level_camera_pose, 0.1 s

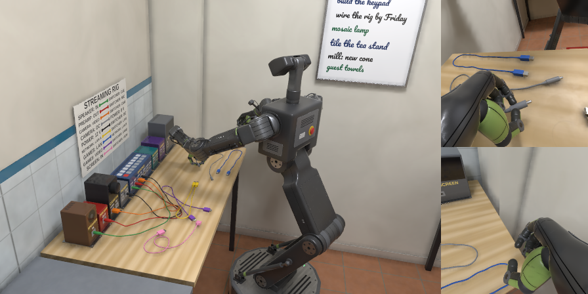R 153 869 2163, -40 88 -26, -51 2 86, 11, tips 17 29 106, 17 65 108, 6 44 74, -10 41 66, -21 39 59. L -84 986 1887, 12 95 -30, -93 0 -37, 0, tips 18 -34 106, 19 -55 108, 7 -44 63, -10 -42 56, -22 -42 51. Base. Camera 1826, 2 42 91, 100 -4 0
R538717791460588474449502586011t500500500i500500500m500500500r500500500l500500500 L479746722512595470407500463000t500500500i500500500m500500500r500500500l500500500 B500500500

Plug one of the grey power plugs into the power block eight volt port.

Rl499500500 L477742719515595472413499451000t501494497i501508495m500499499r500499499
